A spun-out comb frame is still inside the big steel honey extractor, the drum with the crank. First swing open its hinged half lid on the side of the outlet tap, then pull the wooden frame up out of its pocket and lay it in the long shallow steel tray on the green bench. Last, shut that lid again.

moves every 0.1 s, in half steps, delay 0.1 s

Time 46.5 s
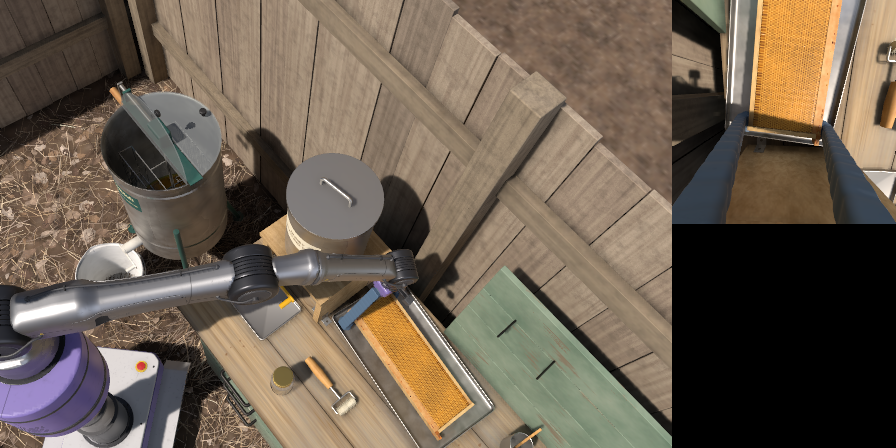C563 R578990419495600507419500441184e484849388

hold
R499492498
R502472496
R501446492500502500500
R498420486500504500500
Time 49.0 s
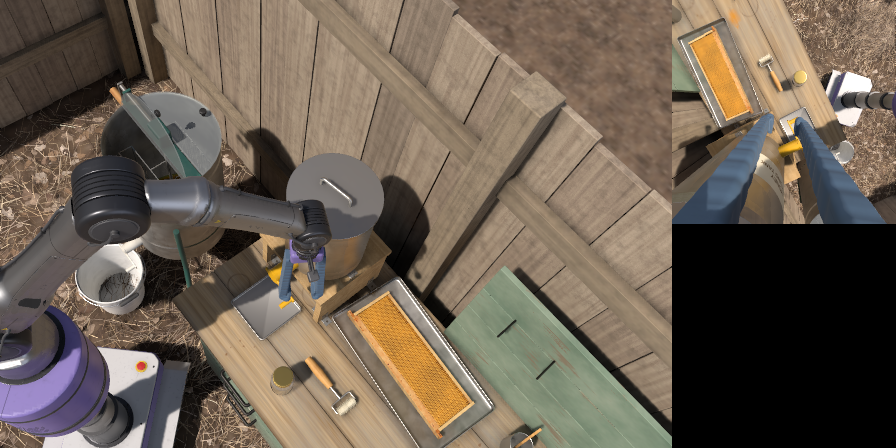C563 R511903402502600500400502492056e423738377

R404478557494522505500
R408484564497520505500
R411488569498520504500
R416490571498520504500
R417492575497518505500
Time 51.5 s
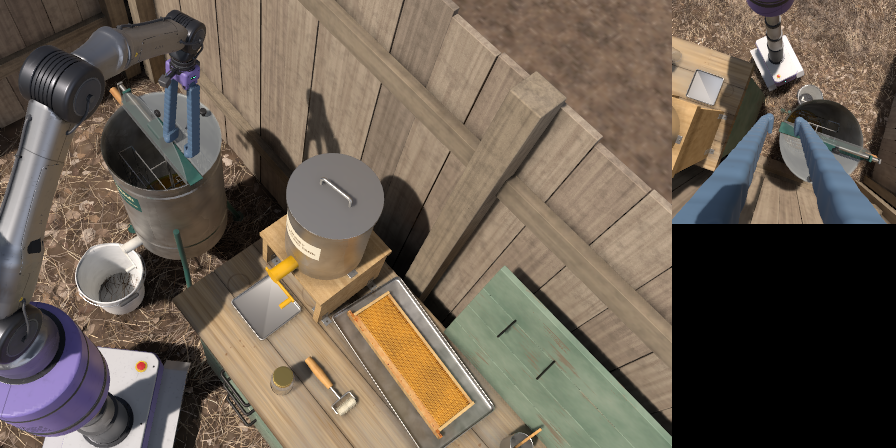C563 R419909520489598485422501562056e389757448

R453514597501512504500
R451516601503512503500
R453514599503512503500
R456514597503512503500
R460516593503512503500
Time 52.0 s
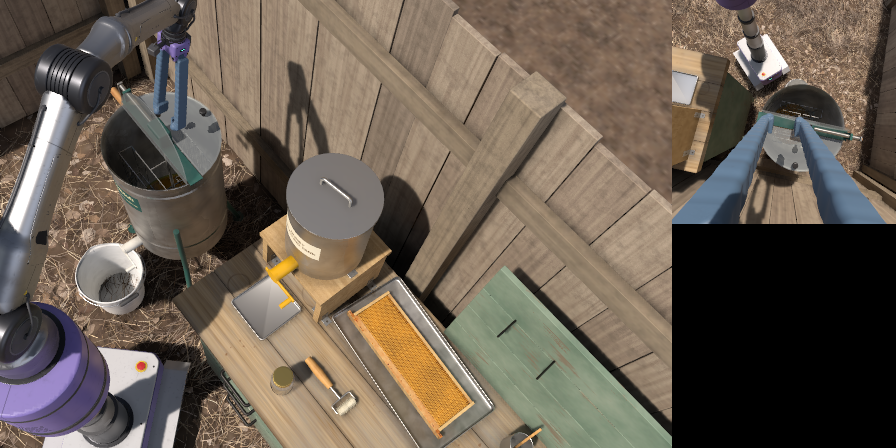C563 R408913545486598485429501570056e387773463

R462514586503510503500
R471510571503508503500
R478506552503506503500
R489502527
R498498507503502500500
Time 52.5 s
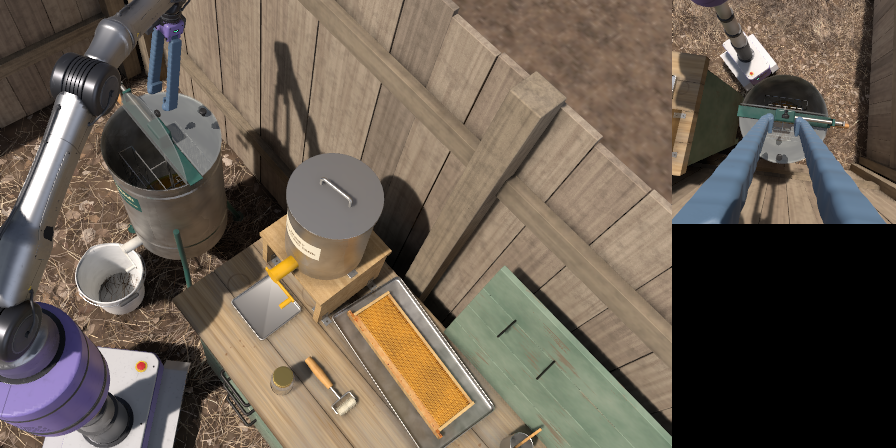C563 R400917565483597485434500575056e385798479

R502494499
hold
R500500497
R497512497
R495526494
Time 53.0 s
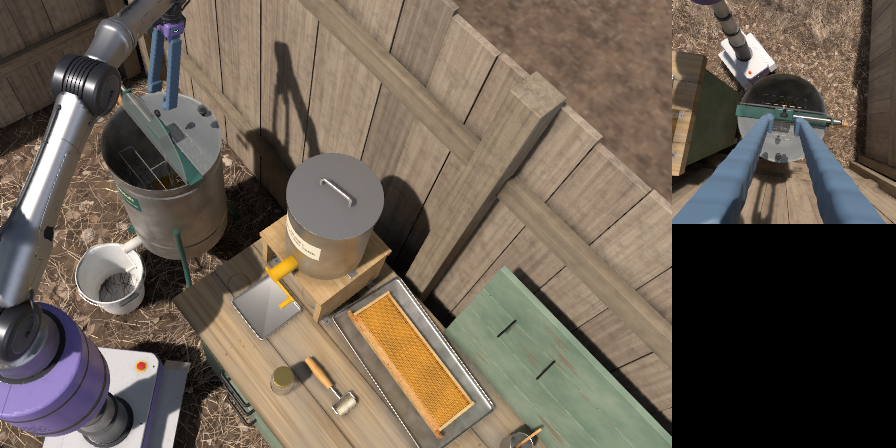C563 R400918565483598486434499575056e385797478

R492546494500500500500
R489558491
R489556491
R491546492
R494532492
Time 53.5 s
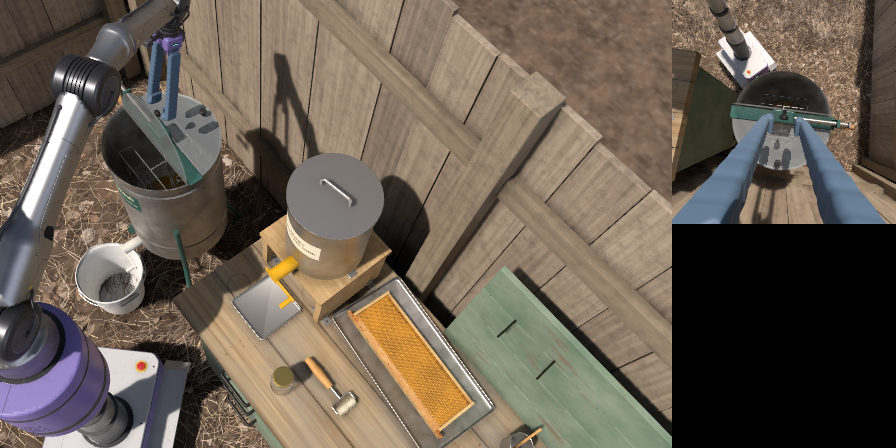C563 R397932563483597485434500575056e384799479

R496520495
R497506497
hold
hold
R500496497500500500466
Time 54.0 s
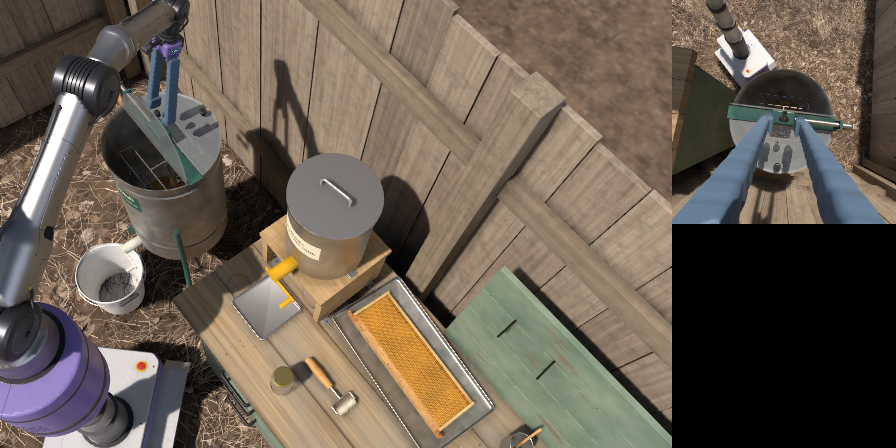C563 R397935563483597486434499575056e384799479

hold
hold
hold
hold
hold
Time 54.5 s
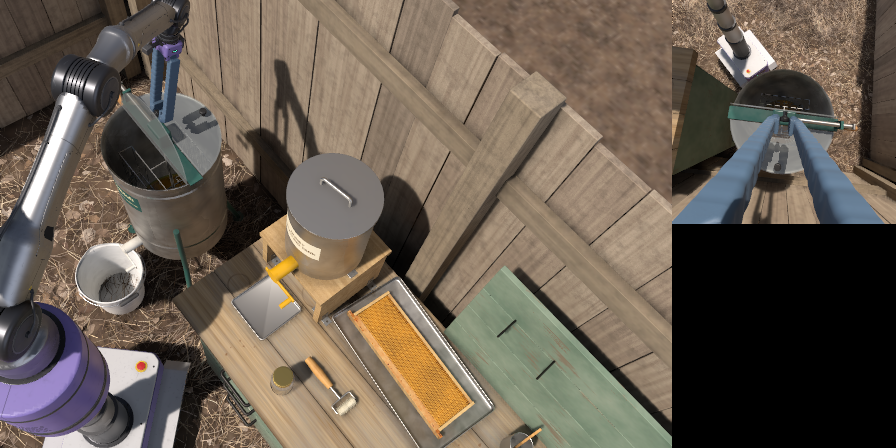C563 R397935562483597486434500575023e384799479

R484492490502500499500
R468488474503500497500
R452490462505500496500
R447492455505500493500
R443500451505502493500
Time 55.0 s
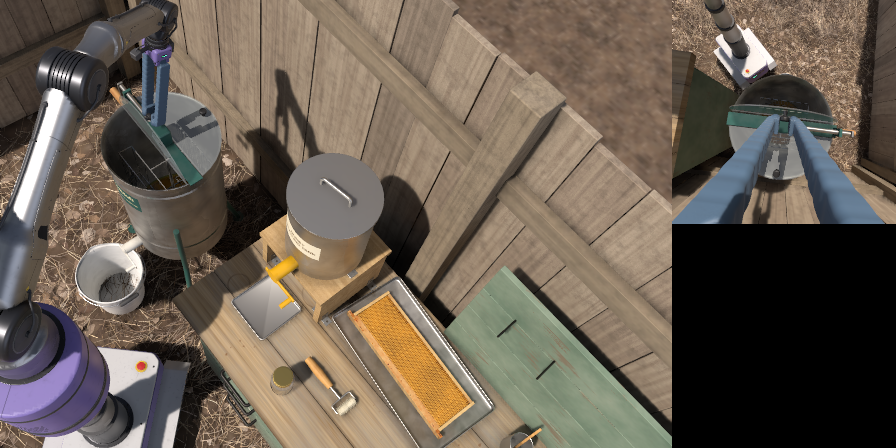C563 R389935556486598489434499575023e378784473

R439508449503500495500
R439518449503500495500
R442526449503500495500
R446536454503500495500
R450542456502500496500
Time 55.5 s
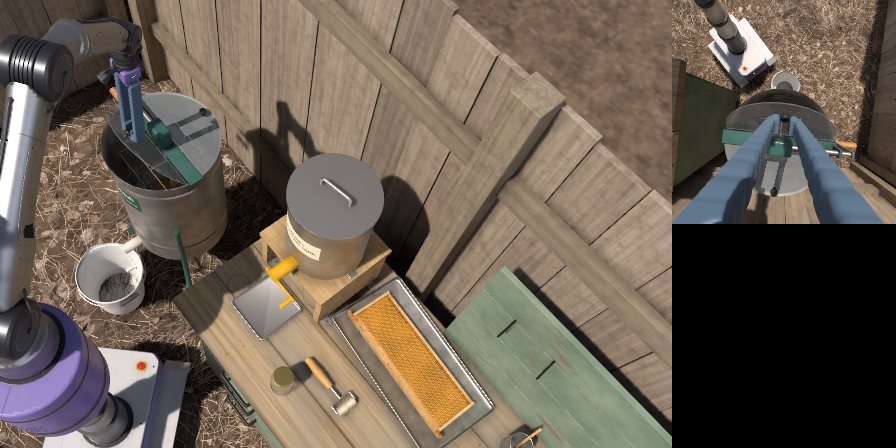C563 R374942543493600496434498575023e366768465

R455550462501500494500
R459558464501502494497
R468560472502502496500
R474556478503500497500
R482546484500500497508
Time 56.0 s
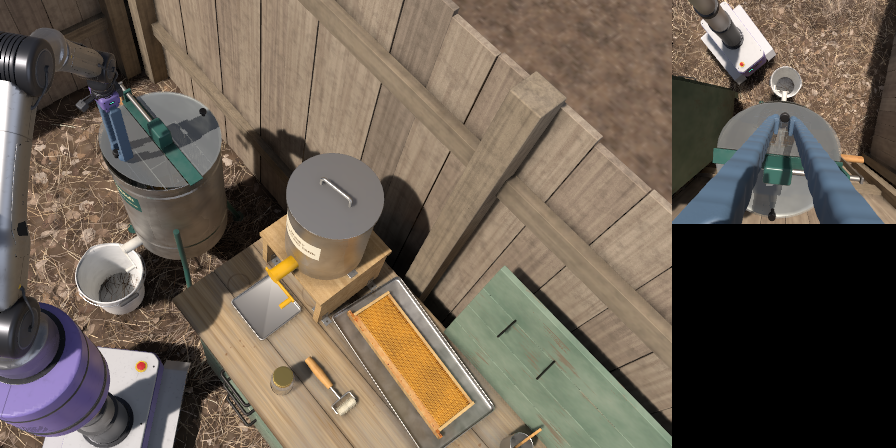C563 R365958535499600501434498575023e358768467

R486538486499500498500
R489522491
R492510494
hold
R495498494500502500500
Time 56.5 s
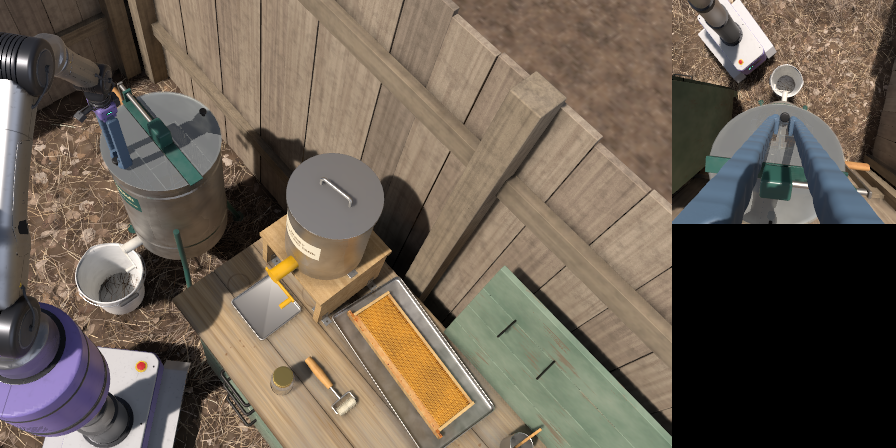C563 R363965534499600501434499575023e357772470

hold
hold
R495496494498500501538
hold
hold
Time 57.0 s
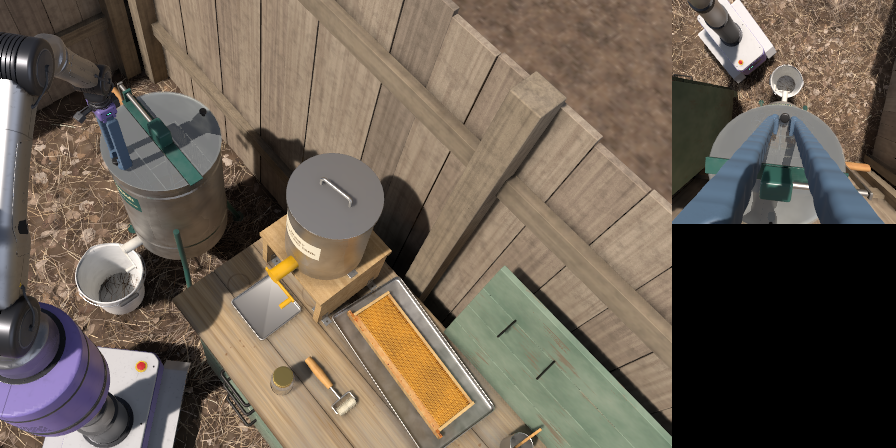C563 R363965533500600500434499575036e357772470

hold
R502492499
R499474498
R500450497
R500430497
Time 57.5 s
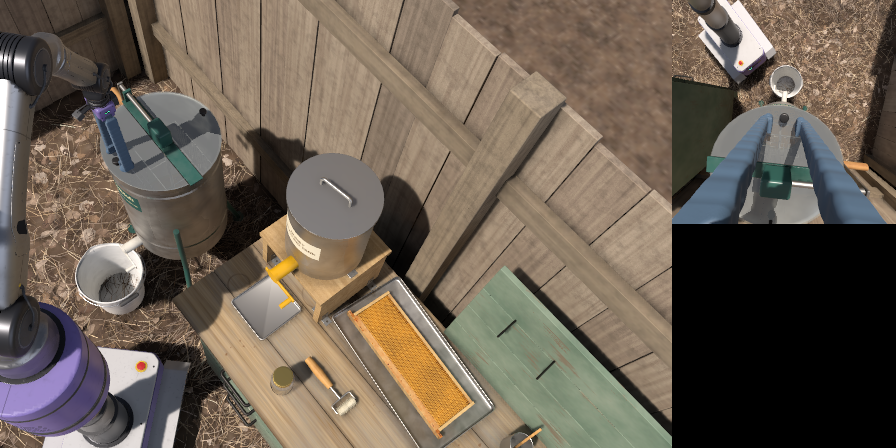C563 R363960533500600501434499575061e356769467

R502416499
R500408497
R500402497
R499404498
R500412500
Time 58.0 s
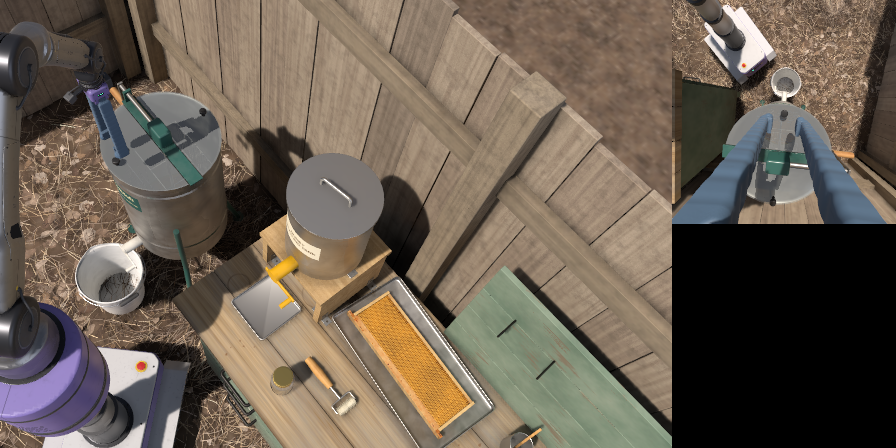C563 R363936533500600501434499575061e355755455

R502430499
R500446497
R499468498
hold
hold
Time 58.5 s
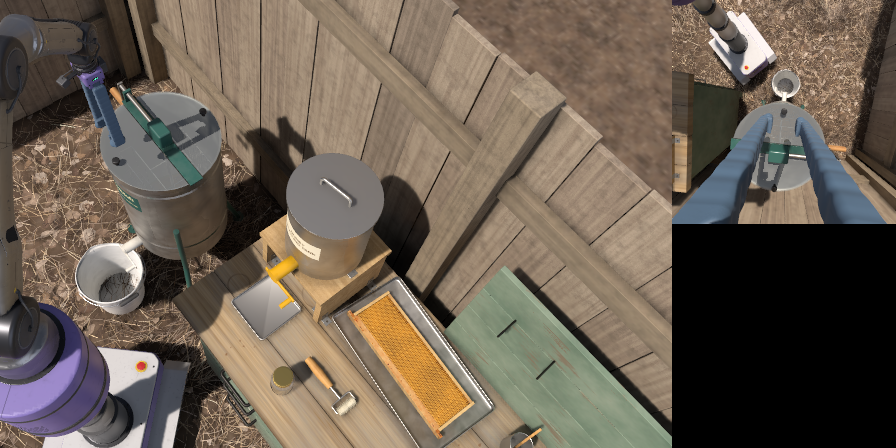C563 R363925533500600501434499575061e355750450

hold
hold
hold
R502496496
R501496494
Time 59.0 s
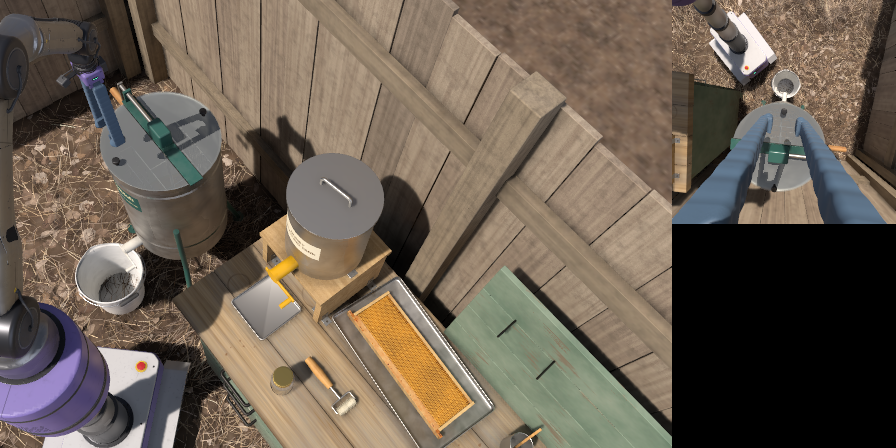C563 R363925533500600500434499575061e355750450

hold
hold
hold
hold
hold
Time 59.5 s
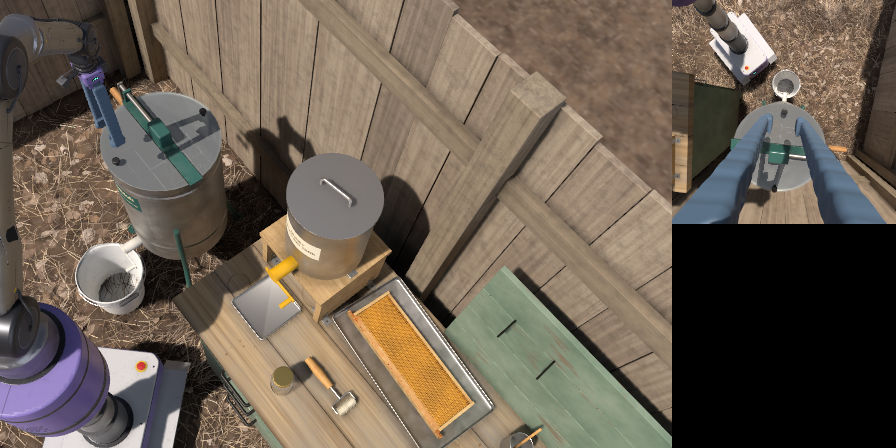C563 R363925533500600500434499575061e355750450

hold
hold
hold
hold
hold
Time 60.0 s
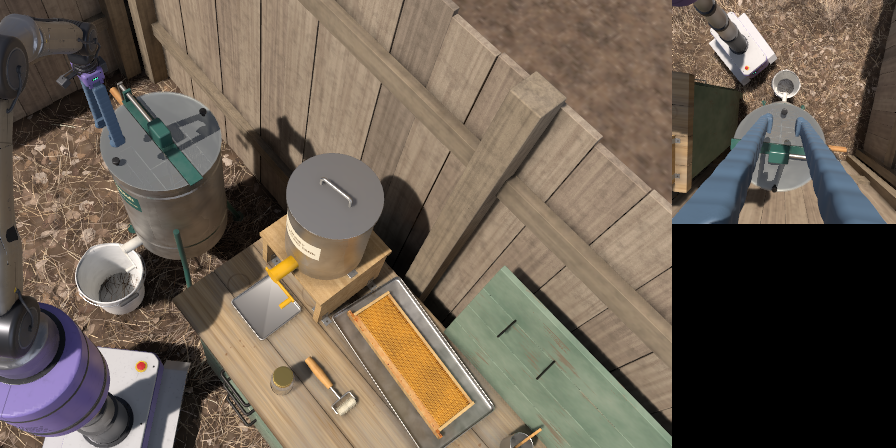C563 R363925533500600500434499575061e355750450

hold
hold
hold
hold
hold
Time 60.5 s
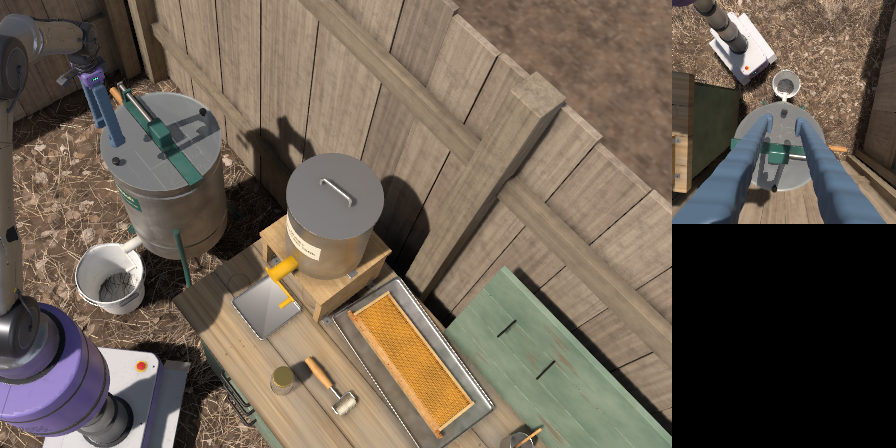C563 R363925533500600500434499575061e355750450

done
